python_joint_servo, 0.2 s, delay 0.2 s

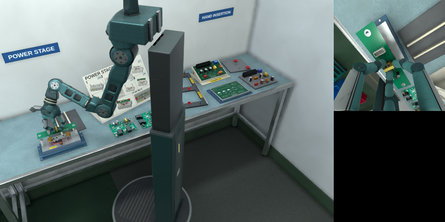R joints -9 16 106 37 -101 128, 463 127 137, 1 0 -100, -25 -97 0, 18, tips 0 -18 152, 15 9 151, -15 9 152. Torso joints 741. Base. Camera -454 1007 1145, 25 -74 -62, -95 -32 -1
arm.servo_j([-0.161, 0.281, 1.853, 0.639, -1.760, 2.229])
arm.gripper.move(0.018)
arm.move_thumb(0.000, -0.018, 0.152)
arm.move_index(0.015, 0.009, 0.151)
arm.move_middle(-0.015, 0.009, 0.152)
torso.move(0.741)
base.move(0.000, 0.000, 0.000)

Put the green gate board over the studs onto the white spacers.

arm.servo_j([-0.150, 0.272, 1.820, 0.656, -1.731, 2.218])
arm.gripper.move(0.004)
arm.move_thumb(0.000, -0.003, 0.144)
arm.move_index(-0.001, -0.001, 0.141)
arm.move_middle(0.002, -0.006, 0.140)
